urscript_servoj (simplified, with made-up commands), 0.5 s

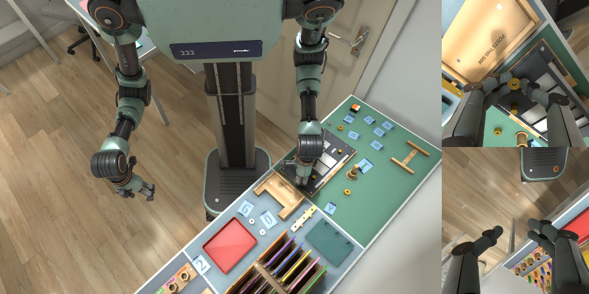R joints -5 11 114 12 -109 -85, 381 -281 202, 0 0 -100, 0 100 0, 41, tips 0 -30 145, 12 28 147, -12 28 147. L joints -29 7 104 6 -75 0, 238 268 42, 0 0 -100, -100 3 0, 11, tips 0 15 145, 12 -13 146, -12 -14 146. Torso joints 911. Base. Camera 685 90 1069, -49 -11 -87, -5 99 -10
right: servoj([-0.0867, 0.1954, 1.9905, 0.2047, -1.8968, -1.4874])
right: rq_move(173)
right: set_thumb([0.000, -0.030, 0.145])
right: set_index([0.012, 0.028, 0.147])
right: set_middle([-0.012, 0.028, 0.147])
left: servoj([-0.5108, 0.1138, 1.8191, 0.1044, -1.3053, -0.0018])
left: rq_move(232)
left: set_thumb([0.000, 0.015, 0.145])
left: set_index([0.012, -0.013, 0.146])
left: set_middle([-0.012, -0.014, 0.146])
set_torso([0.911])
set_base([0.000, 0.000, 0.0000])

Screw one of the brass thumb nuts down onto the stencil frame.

right: servoj([-0.0878, 0.1974, 1.9913, 0.2072, -1.8961, -1.4863])
right: rq_move(171)
right: set_thumb([0.000, -0.029, 0.146])
right: set_index([0.012, 0.029, 0.147])
right: set_middle([-0.012, 0.029, 0.147])
left: servoj([-0.5142, 0.1137, 1.8435, 0.1034, -1.3266, 0.0663])
left: rq_move(255)
left: set_thumb([0.000, 0.015, 0.144])
left: set_index([0.012, -0.012, 0.145])
left: set_middle([-0.012, -0.014, 0.145])
